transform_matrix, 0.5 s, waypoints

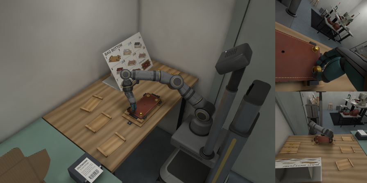R 425 273 58, 0 0 -100, -82 57 0, 21, tips 12 23 104, 20 55 105, 5 56 105. Base. Camera -179 1008 1006, 46 -60 -65, -79 -62 1
matrix: -0.572 -0.820 -0.004 0.425 -0.820 0.572 -0.001 0.273 0.004 0.003 -1.000 0.058; gripper: 0.021; thumb: 0.012 0.023 0.104; index: 0.020 0.055 0.105; middle: 0.005 0.056 0.105
base: 0.000 0.000 0.000

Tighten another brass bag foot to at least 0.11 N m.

matrix: -0.633 -0.774 -0.001 0.426 -0.774 0.633 -0.001 0.273 0.001 0.000 -1.000 0.058; gripper: 0.011; thumb: 0.013 0.024 0.105; index: 0.020 0.046 0.106; middle: 0.005 0.047 0.106
